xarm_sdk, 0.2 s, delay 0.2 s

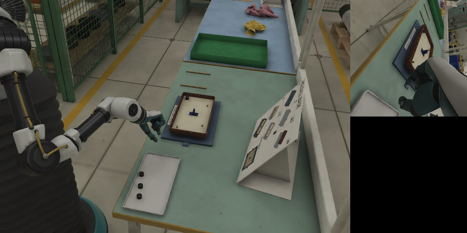R 403 -368 885, 26 -37 -89, 82 58 0, 15, tips 15 26 124, 15 68 125, 6 43 74, -10 40 66, -21 39 59. Base. Camera -196 -1151 1687, 54 61 -58, 76 -65 3
arm.set_servo_cartesian([403.1, -368.1, 885.2, 179.9, 27.2, 125.3])
arm.set_gripper_position(130)
arm.move_thumb(15.1, 26.0, 123.9)
arm.move_index(14.9, 68.0, 125.3)
arm.move_middle(6.4, 43.4, 74.2)
arm.move_ring(-9.5, 40.3, 65.8)
arm.move_little(-21.2, 38.5, 59.1)
base.move(0.0, 0.0, 0.0)

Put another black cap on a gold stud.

arm.set_servo_cartesian([402.5, -368.7, 885.5, 179.9, 27.1, 125.2])
arm.set_gripper_position(131)
arm.move_thumb(15.3, 25.8, 123.9)
arm.move_index(14.7, 67.6, 125.2)
arm.move_middle(6.3, 43.5, 74.1)
arm.move_ring(-9.6, 40.5, 65.2)
arm.move_little(-20.7, 38.7, 58.7)
base.move(-73.6, -38.9, 0.3)
